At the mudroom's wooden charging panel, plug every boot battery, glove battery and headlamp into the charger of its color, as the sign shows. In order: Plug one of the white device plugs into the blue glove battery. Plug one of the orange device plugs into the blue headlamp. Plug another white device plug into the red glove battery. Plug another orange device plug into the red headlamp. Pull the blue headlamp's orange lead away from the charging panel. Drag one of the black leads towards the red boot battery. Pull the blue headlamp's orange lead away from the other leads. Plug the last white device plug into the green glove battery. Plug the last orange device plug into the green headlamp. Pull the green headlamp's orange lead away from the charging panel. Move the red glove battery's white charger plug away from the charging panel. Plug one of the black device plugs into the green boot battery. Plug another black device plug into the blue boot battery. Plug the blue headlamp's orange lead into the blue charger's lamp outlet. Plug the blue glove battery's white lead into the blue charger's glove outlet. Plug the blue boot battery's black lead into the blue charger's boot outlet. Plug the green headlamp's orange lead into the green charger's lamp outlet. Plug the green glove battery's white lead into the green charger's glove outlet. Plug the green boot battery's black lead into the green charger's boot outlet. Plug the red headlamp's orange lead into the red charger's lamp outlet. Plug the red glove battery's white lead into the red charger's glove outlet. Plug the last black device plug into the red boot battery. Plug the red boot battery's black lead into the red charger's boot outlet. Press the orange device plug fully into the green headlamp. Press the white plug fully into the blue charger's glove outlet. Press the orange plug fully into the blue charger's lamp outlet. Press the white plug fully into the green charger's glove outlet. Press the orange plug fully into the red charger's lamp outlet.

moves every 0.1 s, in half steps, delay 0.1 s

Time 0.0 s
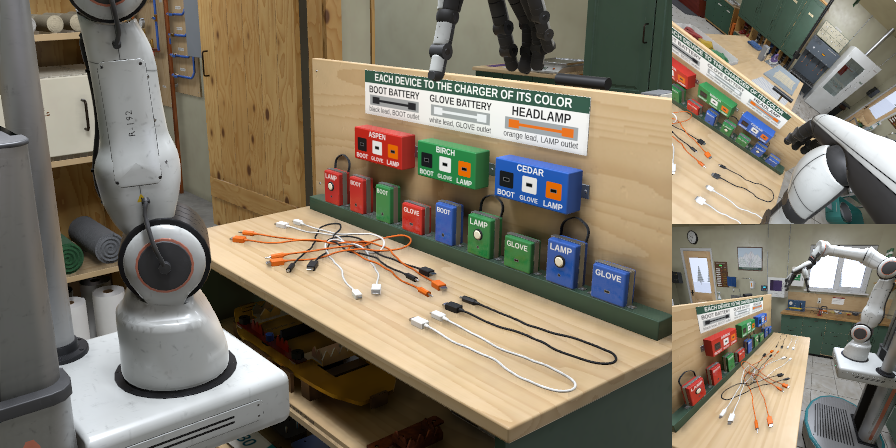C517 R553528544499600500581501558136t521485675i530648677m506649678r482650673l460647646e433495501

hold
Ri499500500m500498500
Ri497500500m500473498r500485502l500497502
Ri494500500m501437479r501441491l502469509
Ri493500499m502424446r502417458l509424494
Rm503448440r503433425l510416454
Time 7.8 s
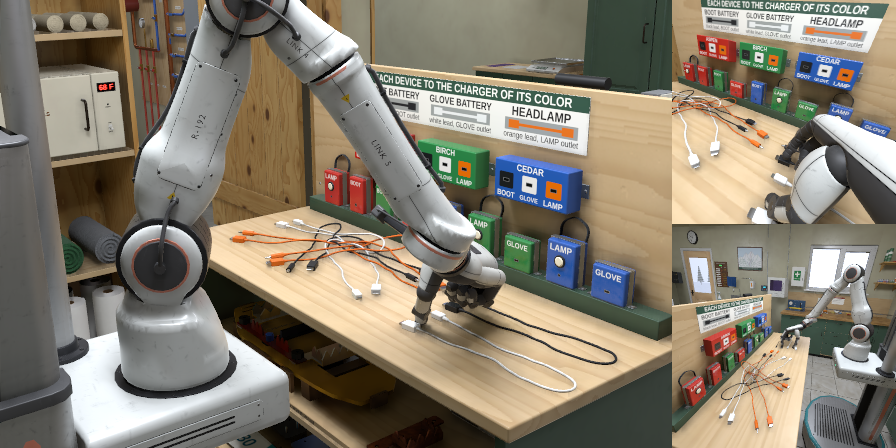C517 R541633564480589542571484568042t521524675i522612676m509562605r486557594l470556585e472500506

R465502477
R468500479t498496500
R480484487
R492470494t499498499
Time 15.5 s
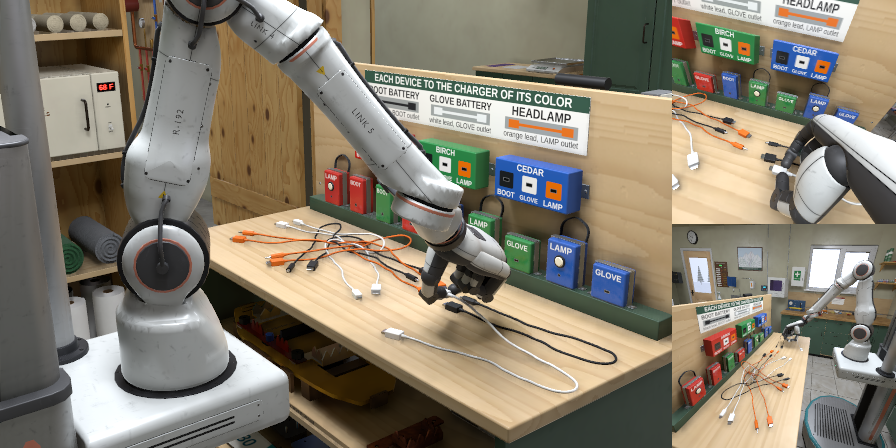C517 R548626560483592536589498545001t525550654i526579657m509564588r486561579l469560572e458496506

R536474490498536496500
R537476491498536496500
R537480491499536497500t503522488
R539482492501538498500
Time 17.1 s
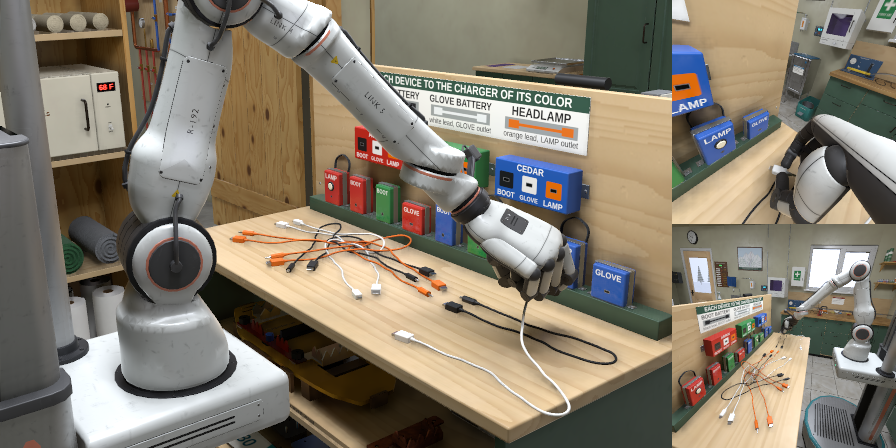C517 R583623551522592533582500443001t525550654i526579657m509564589r486561579l469560572e467499515

R533510491501534498500
R534510492499534497500
R535512495499534497500
R534512499501532496500
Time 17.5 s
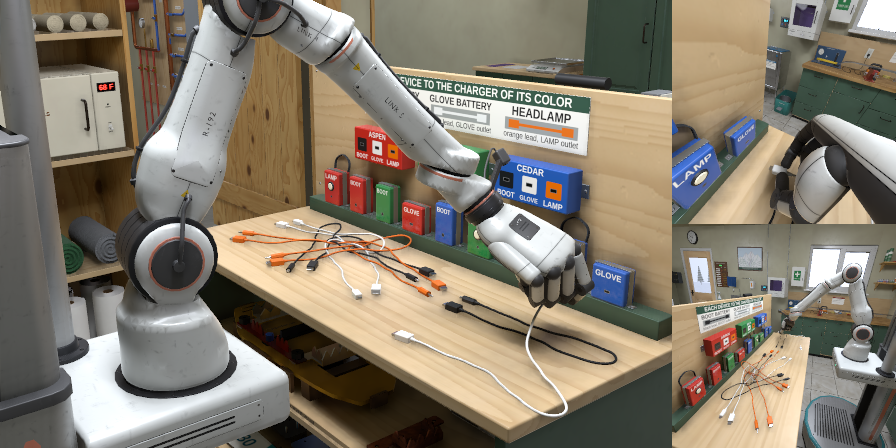C517 R591625549531591526565500424001t525550654i526579657m509564589r486561579l469560572e476503520

R532514507501526496500
R527514511499518497500
R514508507501510498500
R503500502
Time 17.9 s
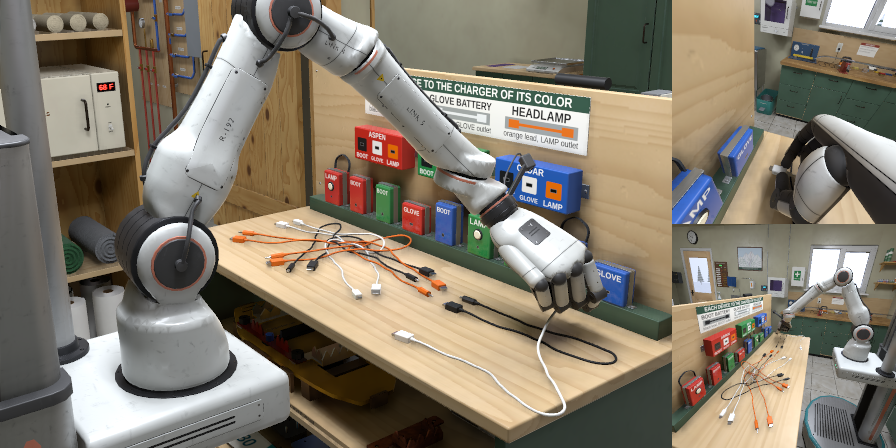C517 R598629551537591521550499414001t525550654i526579657m509564589r486561579l469560572e483507526

Rt503521489i504479487
Rt503517492i504483490m500500499r499501499l500500499
R504498501t502512495i502487493m500501498r499501498
R523494508497500498500t502509496i502490494
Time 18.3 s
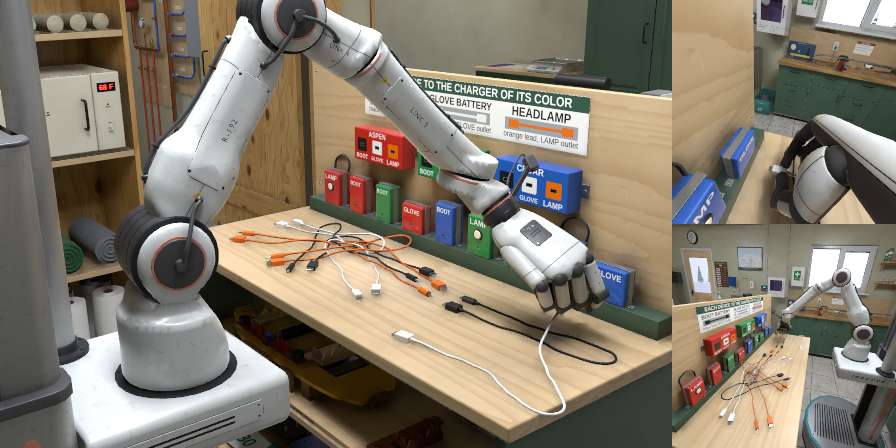C517 R598629551537590521550499413001t526550654i526579657m509564588r485562578l468560571e483508526

R539492514495498497500m500500501r500501500l501500500
R528496512r500500501
R509496501499500497500t501512494i502488493l501499501
Rt501515493i503486492
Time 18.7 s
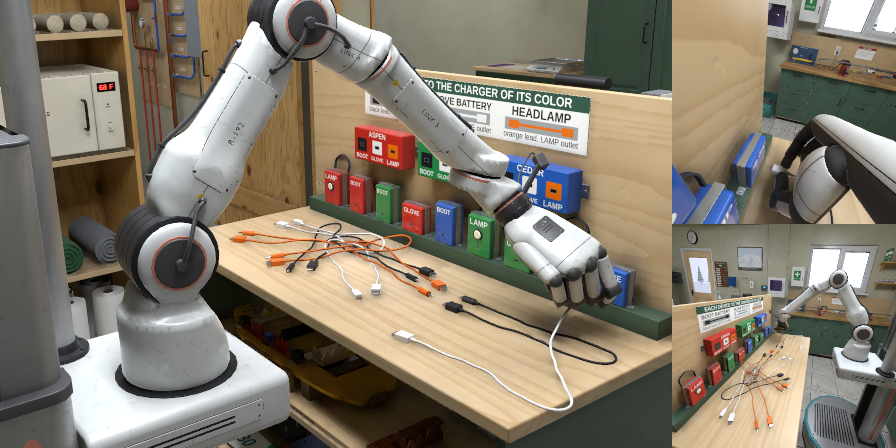C517 R604628553538591519551497414001t526549654i526579657m509565588r485562578l468560571e486510528

Rt501511495i502489494
Rt501510496i502490495
hold
R500500500
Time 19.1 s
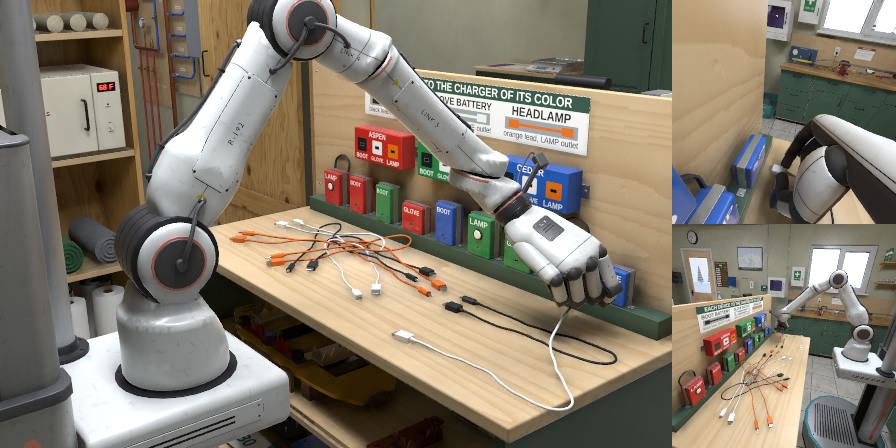C517 R604628553539590519551496414001t526549654i526579657m509565588r485562579l468559572e486510527

R506500506
R514498512502498501500
R514498512
R510498507
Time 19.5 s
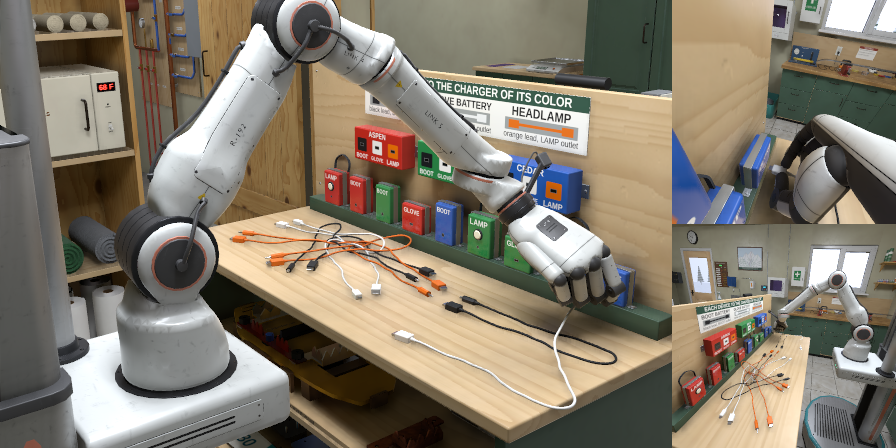C517 R607628555538590520551497414001t526549654i526579657m509565588r485562579l468559572e487511528

R506498506
R506496506500502500500
R505498503500504500500
R504498505502504501500t502511495i502489494
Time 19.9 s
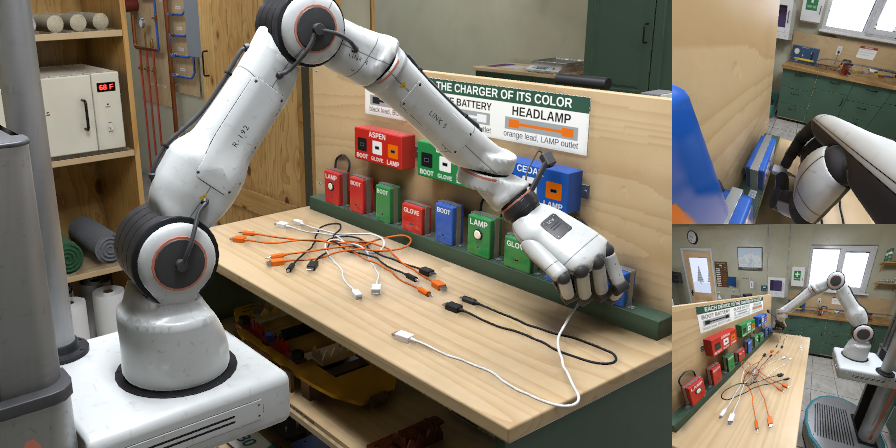C517 R608628556538590519550497413001t525549654i526579657m509565588r485562579l468559572e489512529

R504498505t503513494i503486492
Rt503516493i503484491
Rt503518491i503482489
Rt503520490i504480488
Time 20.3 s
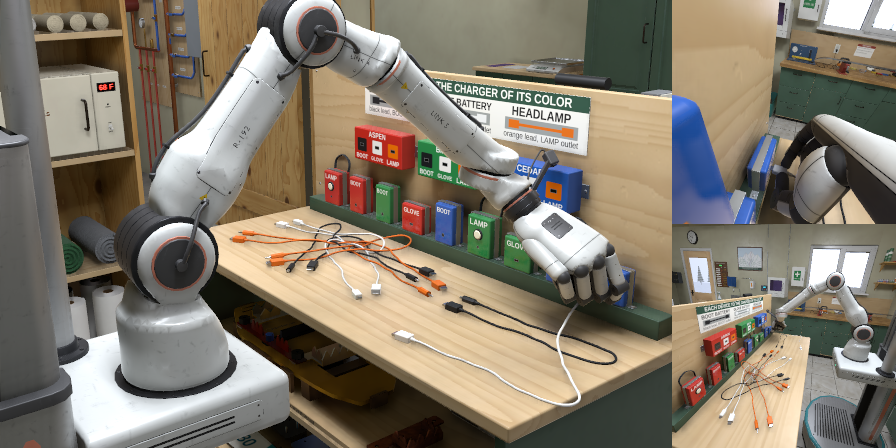C517 R608628556538590519549498413001t525550654i527579657m509565588r485562579l468559572e489513530

R502498501500500500500t504524487i505476484
R504498505498502499500t504528485i503472480
R504500505497504498500t505529484
R506500506498504499500
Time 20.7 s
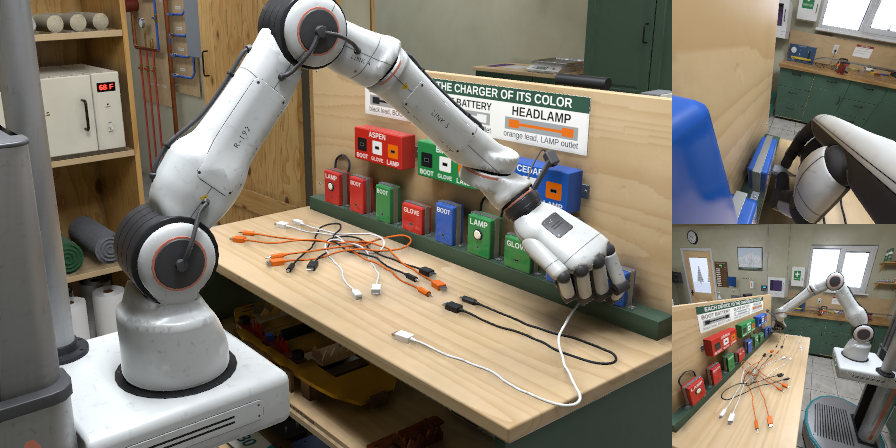C517 R608628556539590518548497412001t525550654i526579657m509565588r485562579l468559572e489513530

R507500507500504500500
R509500508502504501500
R510500507
R512500508
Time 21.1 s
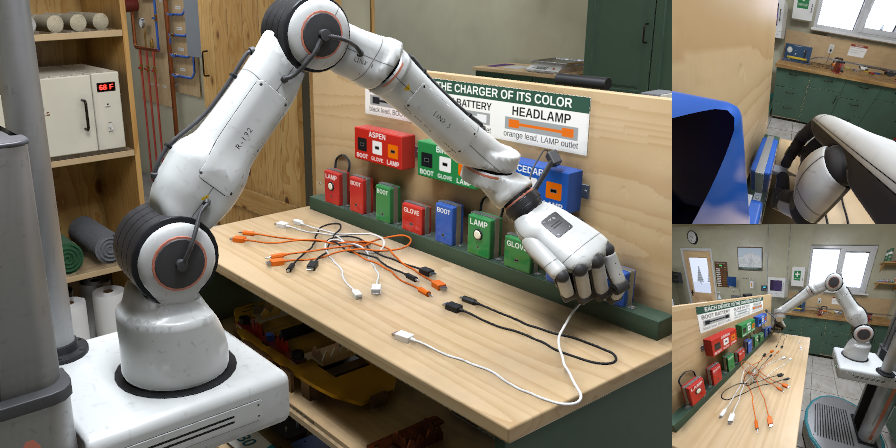C517 R609628557539590517545498411000t524550654i526580657m509565588r485562579l468559572e490514531

R510500509
R509500511t505529483
hold
hold
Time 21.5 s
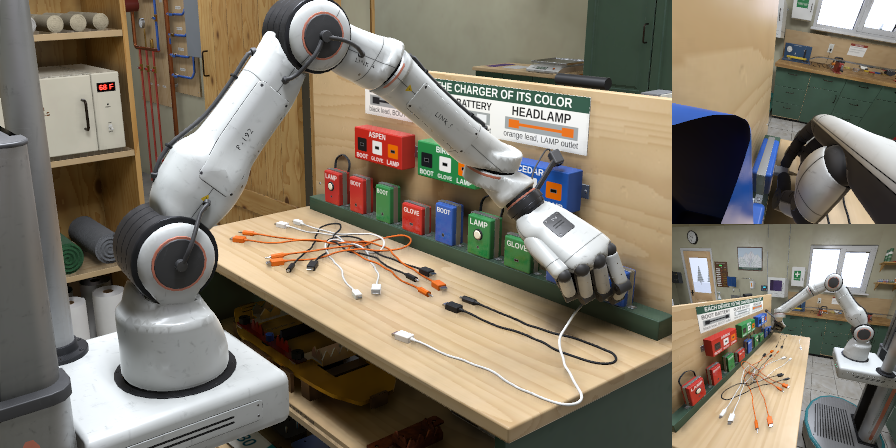C517 R610628557539590517545498411000t522551653i526580657m509565588r485562579l468559572e491515531

R501498503
R496498499498496499500t505521489i505477485
Rt501507497i501491496
Rt500499500i500501500
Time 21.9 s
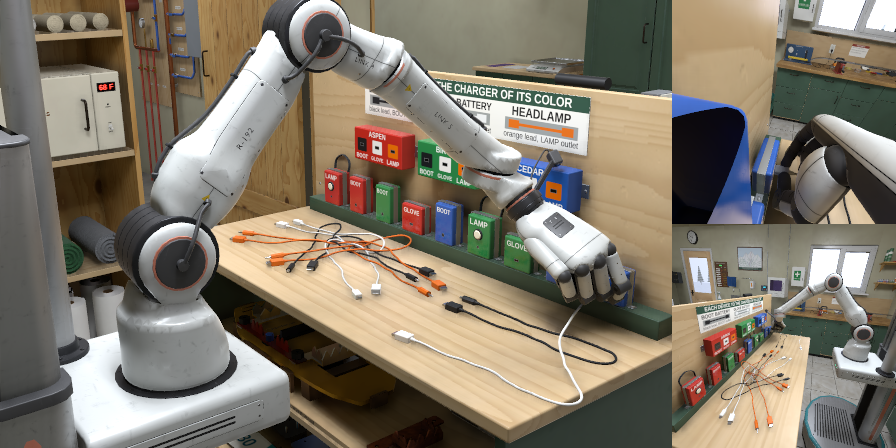C517 R610628557540590518546497411000t523551653i526580657m509565588r485562579l468559572e490514531

Rt499499500
Rt500498500i500502500
Rt500497500i500501500
Rt500496500i500503500
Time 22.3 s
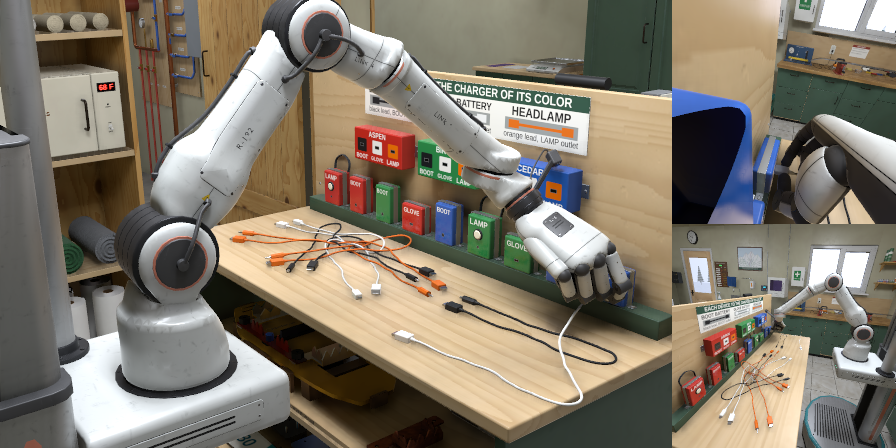C517 R610628557539590518546497411004t522549653i526583658m509565588r485562579l468559572e490514531

Rt500498500i500503499
Rt500501500
Rt501501500i500503499m500499504r500499502l500499502
Rt501500501i499501500m500497510r501495505l501497507
Rt502499501m500497510r500499507l501498505
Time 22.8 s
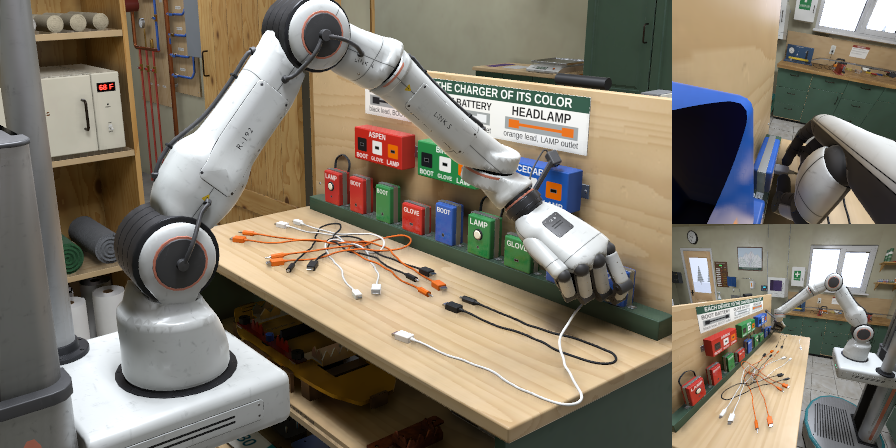C517 R609628557539590517546497411006t522548653i526587657m509564591r486560580l468559573e490514531

Rm500499510r500499505l501498508
Rm499500507r500499509l501499506
Rm500500503l501499506
R497496498m500501502r500499504
